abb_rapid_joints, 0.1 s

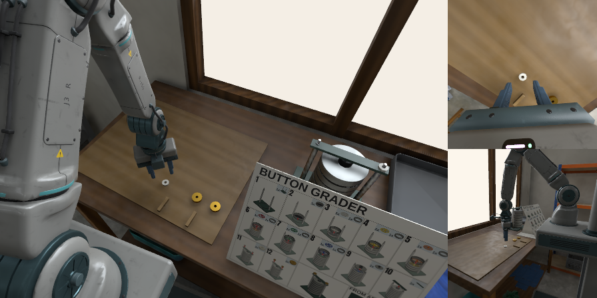R joints -10 41 -1 131 2 8 -30, 419 60 75, 0 0 -100, 61 -79 0, 45. Torso joints 588. Base. Camera 59 -265 753, 59 21 -78, 35 -94 2
MoveAbsJ [-10.0,41.0,-0.5,131.1,2.0,7.7,-29.8], vmax, fine, tool0;
g_MoveTo 44.6;
Set_torso [588.0];
Set_base [0.0,0.0,0.0];

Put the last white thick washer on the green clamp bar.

MoveAbsJ [-9.8,42.0,-0.4,131.0,2.0,6.8,-29.8], vmax, fine, tool0;
Set_base [0.2,0.0,0.0];
